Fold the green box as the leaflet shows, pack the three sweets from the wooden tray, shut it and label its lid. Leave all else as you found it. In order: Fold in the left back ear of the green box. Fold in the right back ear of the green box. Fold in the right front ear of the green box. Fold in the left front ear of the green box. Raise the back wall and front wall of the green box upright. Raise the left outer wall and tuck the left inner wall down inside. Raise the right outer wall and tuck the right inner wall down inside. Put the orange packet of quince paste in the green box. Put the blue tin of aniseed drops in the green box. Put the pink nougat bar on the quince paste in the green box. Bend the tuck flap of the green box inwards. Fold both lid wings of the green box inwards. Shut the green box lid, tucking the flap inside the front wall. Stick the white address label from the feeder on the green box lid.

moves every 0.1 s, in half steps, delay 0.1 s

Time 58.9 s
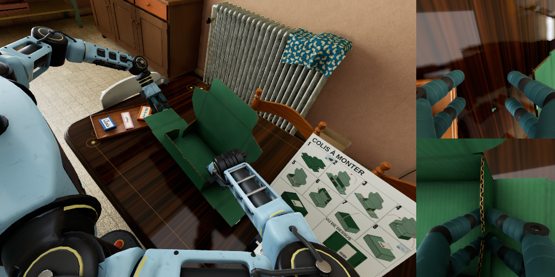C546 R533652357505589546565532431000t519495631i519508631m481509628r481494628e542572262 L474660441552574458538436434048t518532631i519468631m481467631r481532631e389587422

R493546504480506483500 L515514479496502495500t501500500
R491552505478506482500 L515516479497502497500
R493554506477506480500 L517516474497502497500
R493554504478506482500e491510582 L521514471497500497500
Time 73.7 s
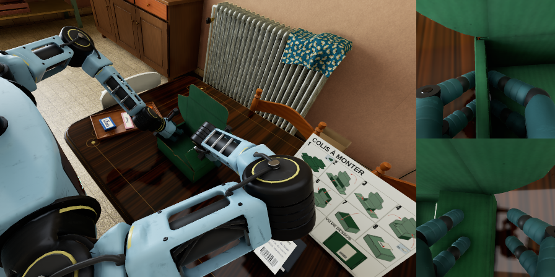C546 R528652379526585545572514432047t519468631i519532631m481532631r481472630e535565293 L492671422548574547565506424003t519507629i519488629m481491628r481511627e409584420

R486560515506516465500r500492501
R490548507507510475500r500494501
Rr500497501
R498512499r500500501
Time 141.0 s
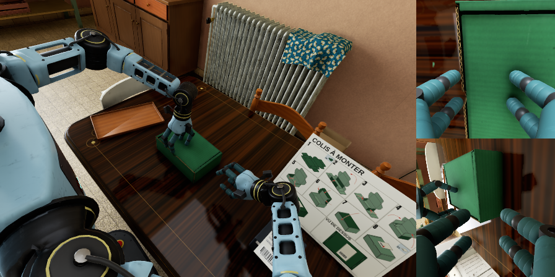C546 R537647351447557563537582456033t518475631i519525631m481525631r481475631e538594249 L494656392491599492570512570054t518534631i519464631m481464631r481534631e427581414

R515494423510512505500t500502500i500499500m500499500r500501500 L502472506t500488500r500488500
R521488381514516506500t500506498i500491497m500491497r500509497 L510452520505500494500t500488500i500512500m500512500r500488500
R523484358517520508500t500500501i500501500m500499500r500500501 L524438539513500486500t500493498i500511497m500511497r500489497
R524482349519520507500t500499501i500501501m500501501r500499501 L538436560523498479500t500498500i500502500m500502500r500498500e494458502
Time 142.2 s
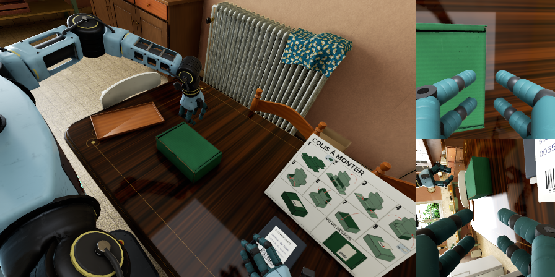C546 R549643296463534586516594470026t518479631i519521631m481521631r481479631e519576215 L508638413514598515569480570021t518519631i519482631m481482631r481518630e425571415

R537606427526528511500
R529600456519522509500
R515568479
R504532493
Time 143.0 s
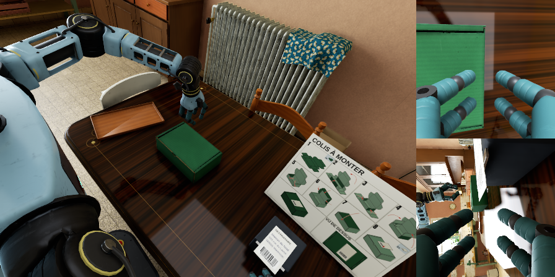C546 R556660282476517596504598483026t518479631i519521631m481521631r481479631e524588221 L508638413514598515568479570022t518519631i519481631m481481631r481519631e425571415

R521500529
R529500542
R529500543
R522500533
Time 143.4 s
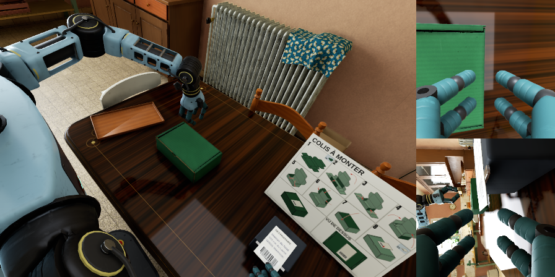C546 R560660286476517596504598483026t518479631i519521631m481521631r481479631e525590222 L508638413514598515569479570022t518519631i519481631m481481631r481519631e425571415

hold
hold
hold
hold
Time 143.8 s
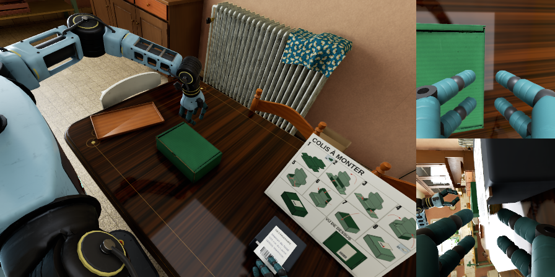C546 R562660289476518596504598483026t518479631i519521631m481521631r481479631e526592225 L508638413514598515569479570022t518519631i519481631m481481631r481519631e425571415

hold
hold
hold
R496496499
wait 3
Rt500506500i500494500m500494500r500505500
hold
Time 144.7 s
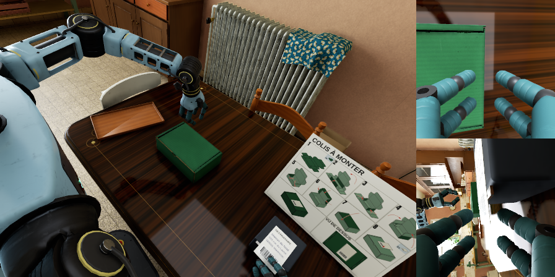C546 R562660289476518596504598483026t518479631i519521631m481521631r481479631e526592224 L508638413514598515569479570022t518519631i519481631m481481631r481519631e425571415

Rt500506500i500494500m500494500r500505500
Rt500506500i500494500m500494500r500505500
Rt500506500i500494500m500494500r500505500
Rt500506500i500494500m500494500r500505500
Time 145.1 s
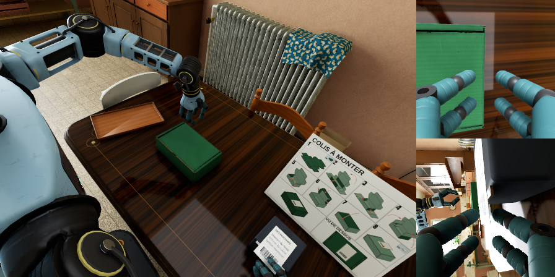C546 R562660289476518596504598483012t518486631i519514631m481514631r481484631e526592224 L508638413514598515569479570022t518519631i519481631m481481631r481519631e425571415

Rt500506500i500494500m500494500r500505500
Rt500506500i500494500m500494500r500505500
Rt500501500m500495500r500505500
Rt500500499i500499500r500505500
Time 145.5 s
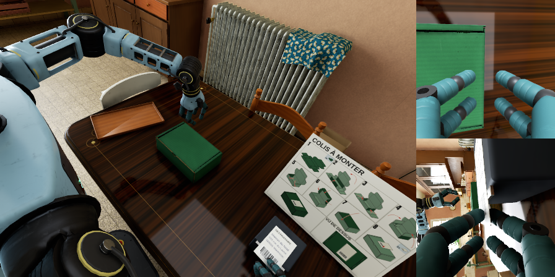C546 R562660289476518596504598483000t518493632i519507632m481507631r481490631e526592224 L508638413514598515569479570022t518519631i519481631m481481631r481519631e425571415

Rt500507497i500492496m500493497r500506497
Rt500517491i500478487m500479487r500520488
R498496501t500525485i500467476m500468476r500531478
R496484499t500526484i500463472m500465473r500533475
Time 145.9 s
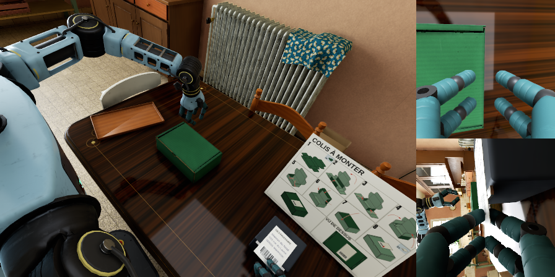C546 R562660289476518596504598483000t518494631i519506632m481505631r481494630e526592224 L508638413514598515569479570022t518519631i519481631m481481631r481519631e425571415

R495466497
R495440497501502504500
R492422502500500506500
R481416527500500508500
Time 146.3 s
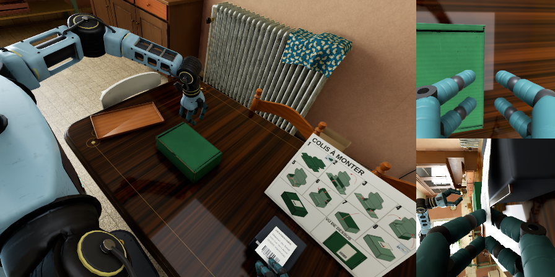C546 R562654289477517596503598483000t518496630i519505631m481504630r481494630e525589222 L508638413514598515569479570022t518519631i519481631m481481631r481519631e425571415

R466424554499500511500
R449446582499500511500
R434466601497498511500
R425480614497498509500
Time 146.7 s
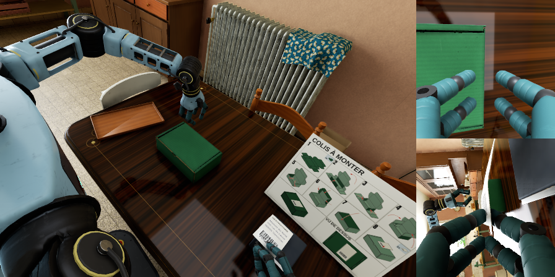C546 R558644296476517596498598482000t518496630i519505631m481504630r481494630e522581218 L508638413514598515569479570022t518519631i519481631m481481631r481519631e425571415

R422486619497498509500
R420490619497498509500
R419490620497498509500
R419492620497498509500
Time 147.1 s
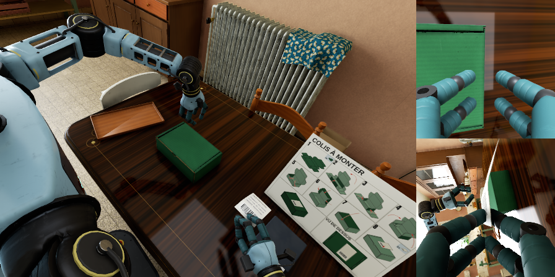C546 R545642316474517595492598480000t518496630i519505631m481504630r481494630e523581218 L508638413514598515569479570022t518519631i519481631m481481631r481519631e425571415

R419492622497498509500e530532537
R419492622497498509500
R419492622497498509500
R419492620495498510500
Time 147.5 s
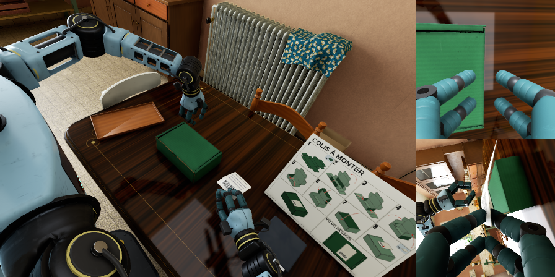C546 R534640333472517594488597479000t518496630i519505631m481504630r481494630e526586223 L508638413514598515569479570022t518519631i519481631m481481631r481519631e425571415

R419492620495498510500
R419490622497500509500
R419492622497500509500
R419492622497500509500
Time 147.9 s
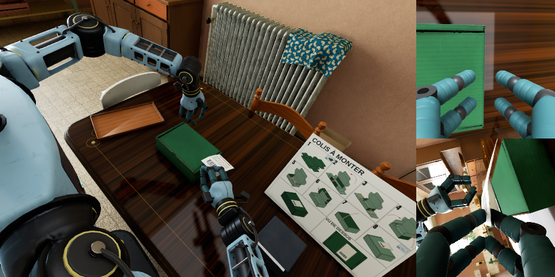C546 R520639354470518594482595476000t518496630i519505631m481504630r481494630e532593233 L508638413514598515569479570022t518519631i519481631m481481631r481519631e425571415

R419492622497498509500i500464471
R419492622497498509500
R421492615496498507500
R441494584495500506500
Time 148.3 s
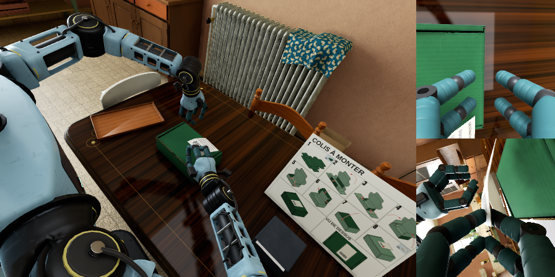C546 R509638371468518593478594474000t518496630i519505631m481504630r481494630e535602248 L508638413514598515569479570022t518519631i519481631m481481631r481519631e425571415

R464496548t500523486
hold
hold
hold
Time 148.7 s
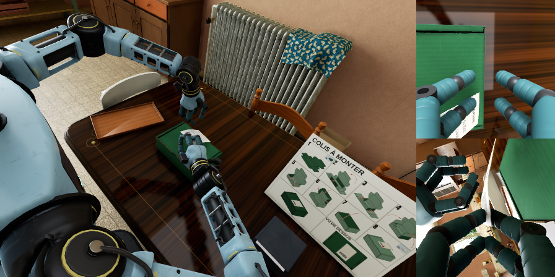C546 R502638381467519593476593472000t518495630i519505631m481504630r481494630e535606258 L508638414514598515569479570022t518519631i519481631m481481631r481519631e425571415

hold
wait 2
R500516500499500502500 L517514480
R501532502498500507500 L537532462
R502548501497500509500 L553546445499500498500
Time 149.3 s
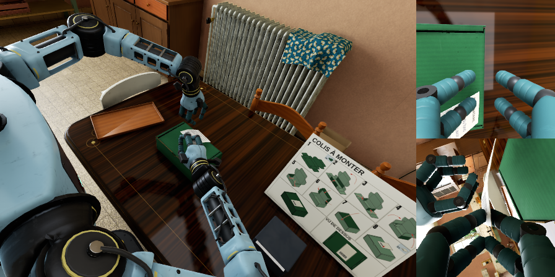C546 R502638382467519593475593472000t518495630i519505631m481504630r481494630e535607258 L508639413514598515568479570022t518519631i519481631m481481631r481519631e426571415

R502550501497500509500 L556548442
R500538500 L541534457
L522518475
hold
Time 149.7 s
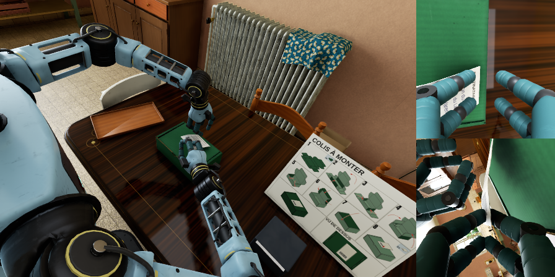C546 R503645382466519592471591471000t518495630i519505631m481504630r481494630e534610260 L517646405514598515568479570022t518519631i519481631m481481631r481519631e435575409

hold
hold
hold
R497498497500496500500
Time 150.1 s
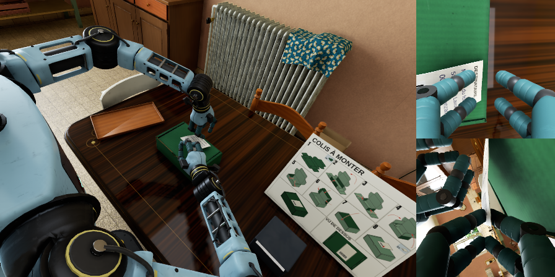C546 R502646382466519592471591470000t518495630i519505631m481504630r481494630e533611260 L518647404515598515568479570022t518519631i519481631m481481631r481519631e436576408

R493496496500494500500e514478511
R490498495500492500500e514476511
R490500495500492500500e512480511
Ri500463470e507488508
